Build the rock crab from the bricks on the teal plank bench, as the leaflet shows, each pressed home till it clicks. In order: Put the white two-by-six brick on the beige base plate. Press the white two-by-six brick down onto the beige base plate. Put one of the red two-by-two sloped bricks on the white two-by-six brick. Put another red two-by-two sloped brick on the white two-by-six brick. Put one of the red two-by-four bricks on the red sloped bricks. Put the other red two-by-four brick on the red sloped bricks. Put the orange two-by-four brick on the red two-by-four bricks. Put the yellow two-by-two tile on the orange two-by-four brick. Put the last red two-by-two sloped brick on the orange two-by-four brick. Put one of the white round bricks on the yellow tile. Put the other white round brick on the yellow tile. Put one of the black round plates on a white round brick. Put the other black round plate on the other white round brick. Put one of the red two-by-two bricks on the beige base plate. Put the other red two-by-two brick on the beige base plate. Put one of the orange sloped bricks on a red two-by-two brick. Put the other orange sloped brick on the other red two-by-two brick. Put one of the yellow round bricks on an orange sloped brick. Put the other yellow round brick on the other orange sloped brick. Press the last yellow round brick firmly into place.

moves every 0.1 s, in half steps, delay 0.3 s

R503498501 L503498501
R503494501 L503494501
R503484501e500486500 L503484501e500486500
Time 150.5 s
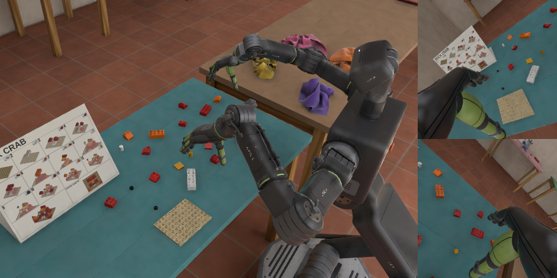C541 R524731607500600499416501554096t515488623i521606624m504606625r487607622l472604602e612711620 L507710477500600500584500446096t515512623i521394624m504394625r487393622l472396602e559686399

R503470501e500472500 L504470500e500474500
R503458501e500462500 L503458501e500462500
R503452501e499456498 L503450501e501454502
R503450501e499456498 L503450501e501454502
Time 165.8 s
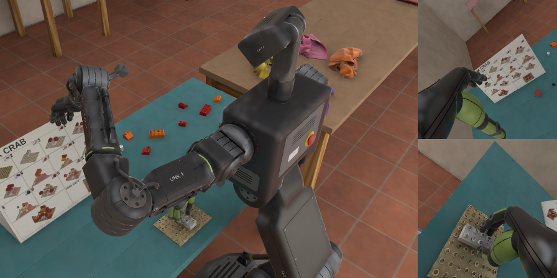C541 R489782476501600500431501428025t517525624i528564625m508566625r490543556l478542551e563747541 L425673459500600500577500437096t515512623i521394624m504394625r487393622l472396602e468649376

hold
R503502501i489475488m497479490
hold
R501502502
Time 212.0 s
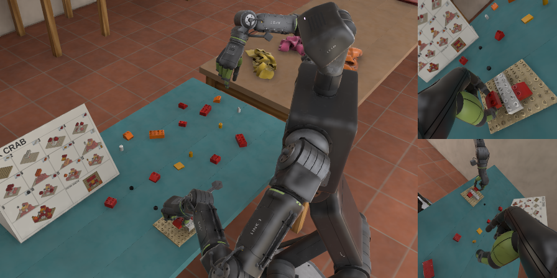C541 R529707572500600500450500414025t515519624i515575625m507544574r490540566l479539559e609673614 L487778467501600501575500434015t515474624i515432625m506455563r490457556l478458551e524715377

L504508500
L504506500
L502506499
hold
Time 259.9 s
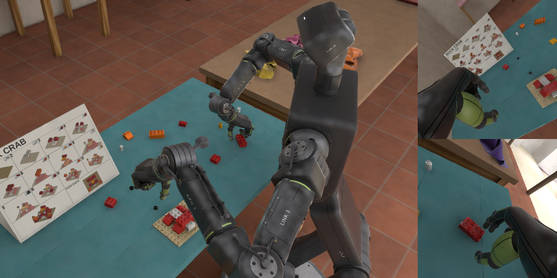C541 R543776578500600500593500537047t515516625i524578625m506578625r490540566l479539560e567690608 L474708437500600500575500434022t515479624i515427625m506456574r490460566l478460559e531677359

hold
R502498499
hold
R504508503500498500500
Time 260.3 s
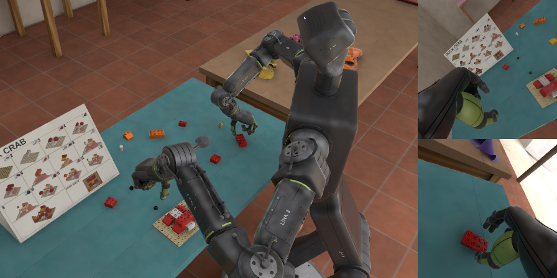C541 R546777584500600500597500524047t515516625i524578625m506578625r490540566l479539560e572689611 L474708437500600500575500434022t515479624i515427625m506456574r490460566l478460559e531677359

R504520503500496500500
R504528503
R503532501500498500500
R503528501
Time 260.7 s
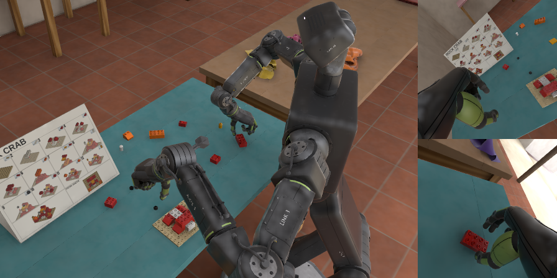C541 R546777584500600500597500525047t515516625i524578625m506578625r490540566l479539560e572689610 L474708437500600500575500434022t515479624i515427625m506456574r490460566l478460559e531677359

R502520499
R502508499
hold
hold
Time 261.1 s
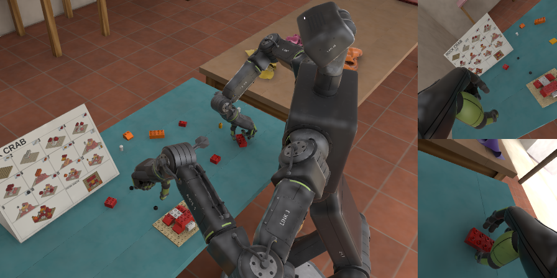C541 R546785585501600500596499527047t515516625i524578625m506578625r490540566l479539560e570693609 L474708437500600500575500434022t515479624i515427625m506456574r490460566l478460559e531677359

R503500501t500506500i500495500m500495500
hold
R500500500t500506500i500495500m500495500
R500500500499500503500t499505499i500495500m500495500
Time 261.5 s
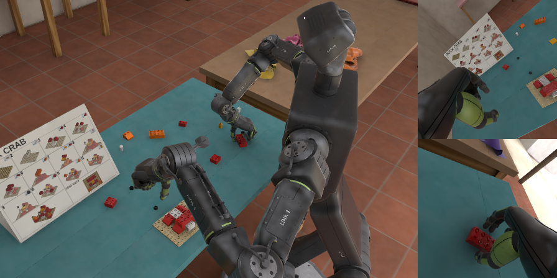C541 R546785584500600500596500527047t515516625i524578625m506578625r490540566l479539560e570693609 L474708437500600500575500434022t515479624i515427625m506456574r490460566l478460559e531677359

Rt499505499i500495500m500495500
R503498501500500500500t500504500i500495500m500495500
Rt500503500i500495500m500495500
R502498499i500498499m500498499r500500499
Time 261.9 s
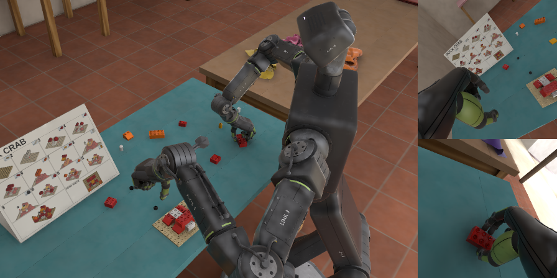C541 R546786585499600500596501527031t515524624i524570625m506570625r490540566l479539560e570693609 L474708437500600500575500434022t515479624i515427625m506456574r490460566l478460559e531677359

Rt501516496i499493498m500494498r500500497l500501498
Rt503527490i498488496m499489495l500500497
R502496499t503530489i498486496m499487495r500500497
R502484499t503530489i498484495m499485494r500500497l501500497
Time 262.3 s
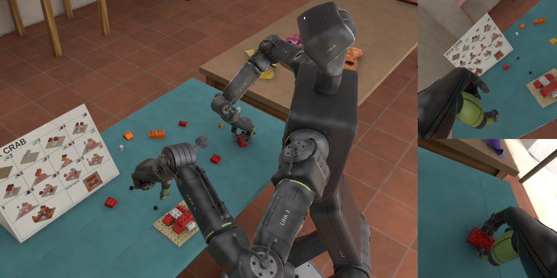C541 R546786585500600500596500527028t515525624i524568625m507568625r490540565l479539559e570693609 L474708437500600500575500434022t515479624i515427625m506456574r490460566l478460559e531677359

R499468498r500500497e503484505
R489458479500492500500r500500497l501501498e487482500
R475456457500482500500r500500497l500500498e466488491
R459464429500468500500
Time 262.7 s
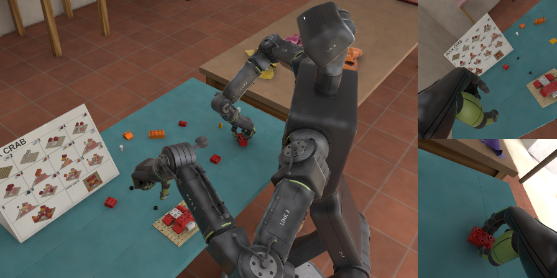C541 R546782584500600500596500527026t515527624i524568625m506568625r490540562l479539556e571691610 L474708437500600500575500434022t515479624i515427625m506456574r490460566l478460559e531677359

R447476410500456500500r500501497l500500498
R441484402501448502500
R440488401501442502500
R441492400500438500500r499501499l500501499e400508416
